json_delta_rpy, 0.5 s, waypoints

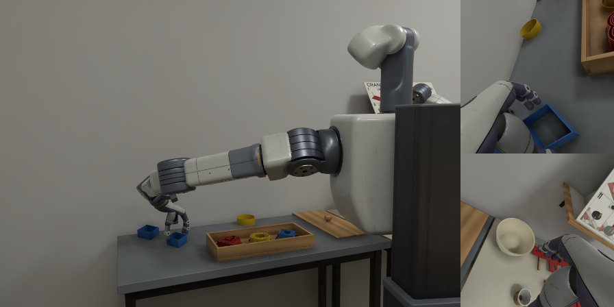R 556 -285 1141, 0 0 -100, 100 0 0, 96, tips 15 -12 123, 21 106 124, 4 106 125, -13 107 122, -28 104 102. L 525 588 840, 0 0 -100, -75 66 0, 72, tips 15 -3 125, 24 -90 126, 6 -89 125, -10 -40 66, -21 -39 60. Base. Camera -766 446 1281, 99 -5 -11, -6 -100 -3

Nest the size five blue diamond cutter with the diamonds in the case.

{"right": {"position": {"x": -0.4, "y": -0.5, "z": -0.2}, "rotation": {"roll": 0.0, "pitch": 0.1, "yaw": 0.0}}, "left": {"position": {"x": 0.2, "y": -0.2, "z": -12.0}, "grip": 0.60, "thumb": {"thumb_x": 0.1, "thumb_y": -7.4, "thumb_z": 0.0}, "index": {"index_x": 0.0, "index_y": 7.7, "index_z": 0.0}, "middle": {"middle_x": 0.8, "middle_y": 9.6, "middle_z": 0.0}, "ring": {"ring_x": 0.0, "ring_y": -0.1, "ring_z": -0.5}, "little": {"little_x": 0.2, "little_y": 0.1, "little_z": 0.1}}, "base": {"forward": -0.2, "left": 0.8, "turn_left": 0.0}}
